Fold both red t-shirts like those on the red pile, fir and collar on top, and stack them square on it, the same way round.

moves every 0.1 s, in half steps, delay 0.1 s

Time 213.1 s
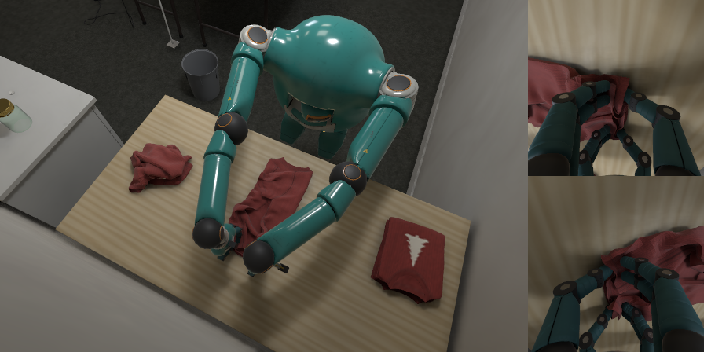C563 R475730308514598514542481589010t500487644i512514645m488514645e477673374 L499730297501598519456517412013t500515644i512485646m488485646e554671335

Rt500498501 L500500500t500500501i500501500m500502500
Lt500501501i500500501m500501501
R500502500t500501500i500499500m500499500 Lt500498500i500502500m500503500
Rt500501500 Lt500494498i500505499m500506499
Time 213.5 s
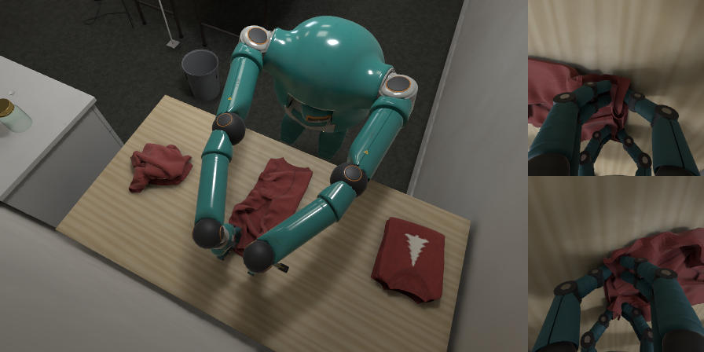C563 R475730308514598514542481589010t500486644i512514646m488514646e476673374 L499730297501598519456517412012t500515645i512485646m488486646e555672334

L500502500t500495498i500504499m500505499
hold
Rt500503499i500497499m500497499 Lt500494498i500505499m500507498
Rt500507497i500494498m500494498 Li500506498
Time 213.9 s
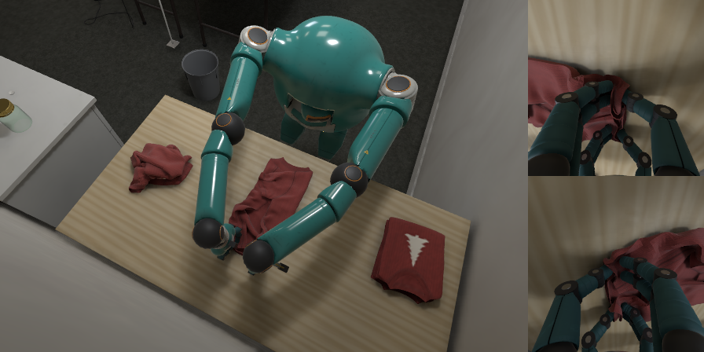C563 R475730308514598514542481589009t500487644i512513646m488513646e475673374 L499730297501598519456517412006t500511644i512488645m488488646e555672334

Rt500508497i500493498m500493498 L500502500t500494497
R501500502 Lt500494497i500505498m500507497
Rt500504499i500496499m500496499 Lt500494498
Rt500504499m500496499 L500502500
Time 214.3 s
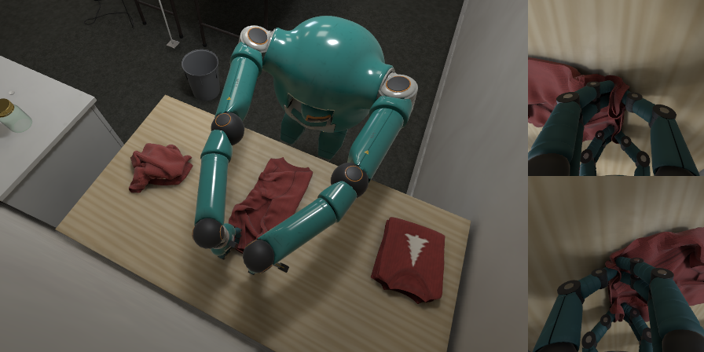C563 R475730308514598514541481589000t500493642i512507644m488509645e474673374 L499730297501598519456517412004t500510643i512490645m488489646e555672334

Ri500497499 Lm500507498
Rm500495499
Rt500505499
Ri500496499 Lt500494497
Rt500505498m500495498 Li500505498
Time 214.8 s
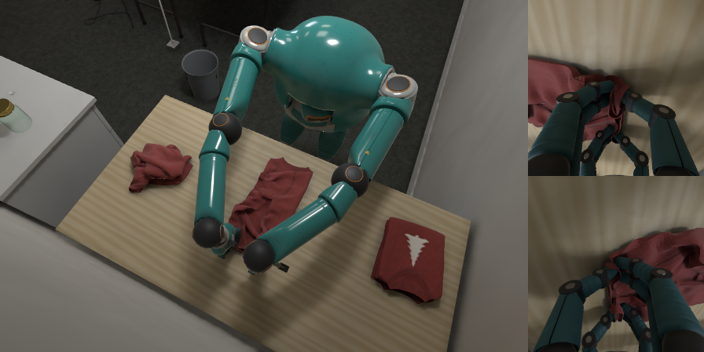C563 R475730308514598514542481589000t500494643i512507645m488508646e473673375 L499730297501598519456517412003t500510644i512490645m488490646e555672334

Rt500506498i500495499m500494498
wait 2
R498500496498500501500i500494498m500493498 L499500498498500501500
R497496493496500502500t500507497 L498498495496500502500
R492492488491502504500m500493497 L496492486493500503500
R490486483487502506500m500493497 L494484481487498506500
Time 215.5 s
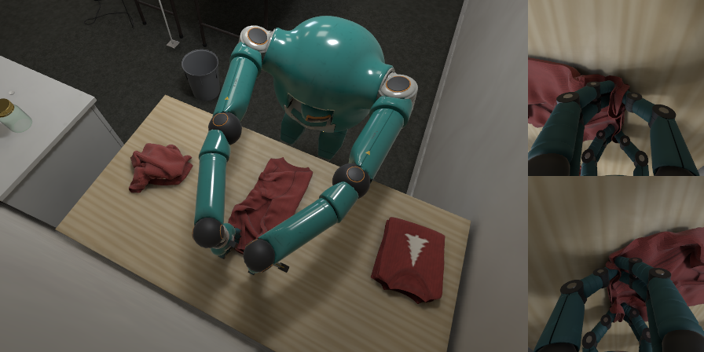C563 R475730308514598513542483589000t500494644i512507646m488508646e473673375 L499730296501598517456516412003t500510643i512490645m488490646e556672334

R487480480484502507500 L489476474484498507500i500505499
R488472473478502510500 L489470470480498509500
R482468469477502512500 L487466466479498512500
R481462467477502512500 L488464464477498512500t500493498
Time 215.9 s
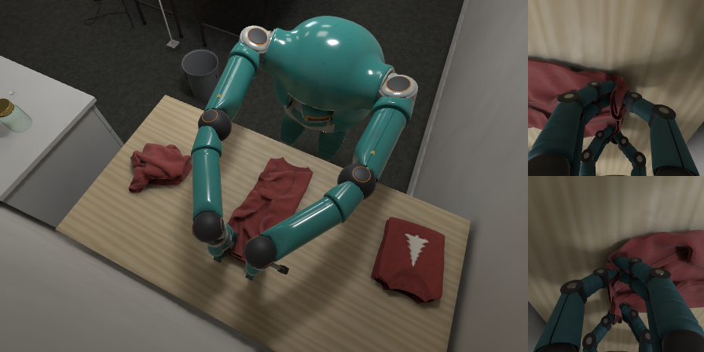C563 R472725303508600500544497590000t500494644i512506646m488507646e465672377 L497725291495600506456503410002t500510643i512491645m488490646e559668332

R486458473476502511500 L490460474477498512500
R491458484480500509500e463478516 L493456484479498512500i500505498m500507497
R498456496489500505500 L498452496
R502450505 L504450505496500502500t500492497
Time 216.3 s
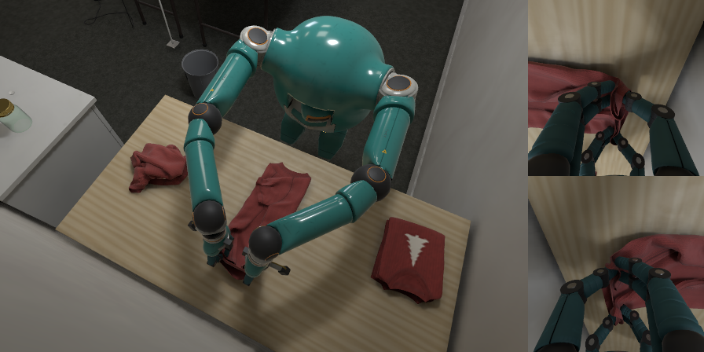C563 R469717297499599483544515589000t500494644i512506646m488507646e459668380 L494716285487598489458484411002t500510644i512491645m488491646e566663329

R508446512 L508446512
R508446518500500500500 L509448520i500506498
R510448522 L510448522
R511452524 L512452523
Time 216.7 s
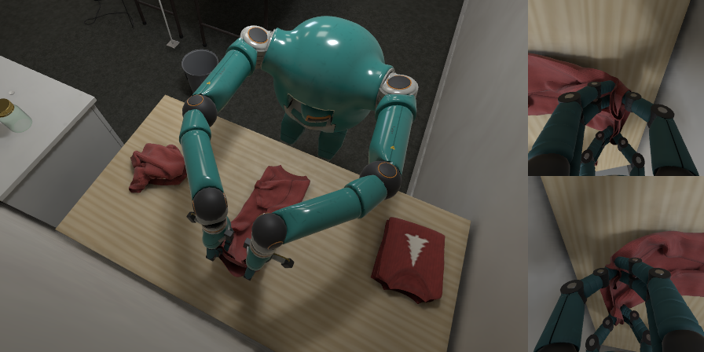C563 R470705299499598481544517588000t500494644i512506646m488507646e456663381 L495705287486598487458482411002t500509644i512491645m488491646e569657328

R513458525500500500500 L513458525
R515460528498500501500 L515460528498500501500m500508498
R515464533 L516462532
R516464537498500501500 L518464536498500501500
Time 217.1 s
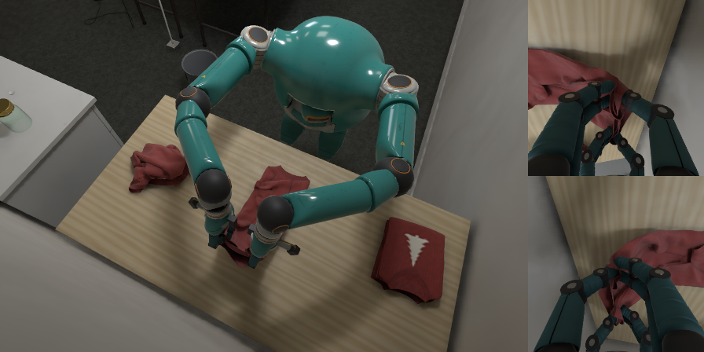C563 R473694305498598480544519588000t500494644i512506646m488507646e451658385 L499694293485598486459481411002t500510644i512491646m488491646e576651327

R519468538 L519468538t500491496m500508497
R519472538498500501500e480484518 L519472538i500507498
R517478534e483484516 L517478534498500501500e526480499
R513482529 L515484528
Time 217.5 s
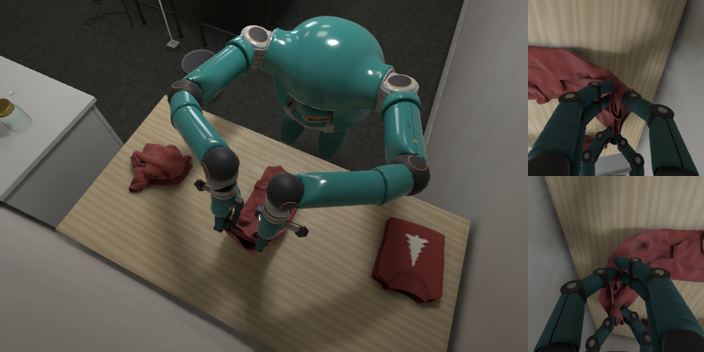C563 R477688313498598479544520588000t500494644i512506646m488507646e447656388 L502688301485598485459480411002t500510645i512491646m488491646e581648327

R509490520 L511490519
R505496511 L505494511
R502498505 L502496505
hold
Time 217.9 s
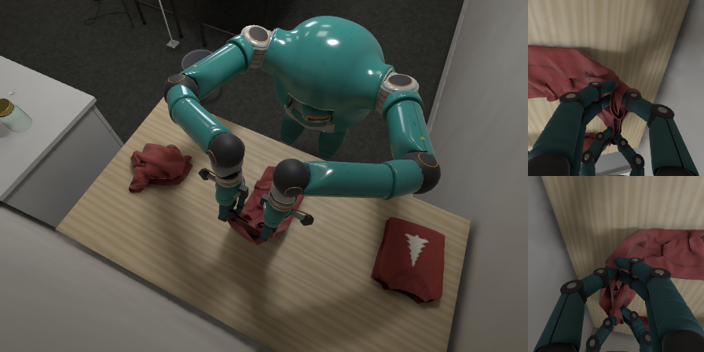C563 R479686317497598478544521587000t500494644i512506646m488507646e445654390 L504686305485598484459479411002t500510645i512491646m488491646e585646327

hold
hold
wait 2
B496500500
B484502500
